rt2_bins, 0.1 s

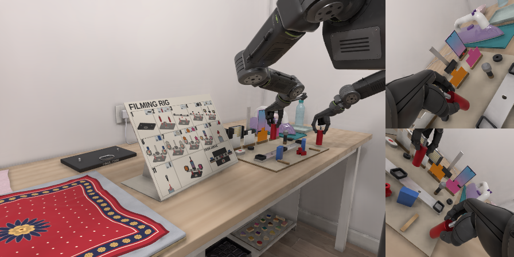R 466 -312 86, 0 0 -100, 96 29 0, 21, tips 13 22 104, 20 55 105, 5 56 105, -8 34 50, -18 34 45. L 526 -93 122, 0 -1 -100, -100 -4 0, 22, tips 13 -22 104, 19 -56 105, 5 -57 105, -8 -34 50, -18 -34 45. Base. Camera -365 693 356, 90 -39 -22, -40 -92 1

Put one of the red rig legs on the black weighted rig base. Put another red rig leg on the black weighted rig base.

0 134 135 141 128 128 137 236 128 128 128 128 128 128 128 128 128 128 128 127 128 128 127 130 139 143 128 128 130 235 128 127 127 128 128 128 128 129 128 128 127 127 128 127 127 128 128 128
